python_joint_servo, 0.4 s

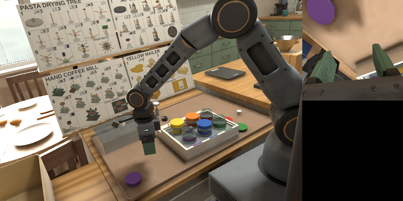R joints -44 24 110 0 47 -23, 367 296 109, 0 0 -100, 92 -38 0, 70. Torso joints 506. Base. Camera -220 528 552, 83 -38 -41, -46 -88 -13
arm.servo_j([-0.768, 0.412, 1.919, -0.001, 0.814, -0.409])
arm.gripper.move(0.070)
torso.move(0.506)
base.move(0.000, 0.000, 0.000)

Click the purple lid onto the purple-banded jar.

arm.servo_j([-0.919, 0.596, 1.753, 0.012, 0.791, -0.389])
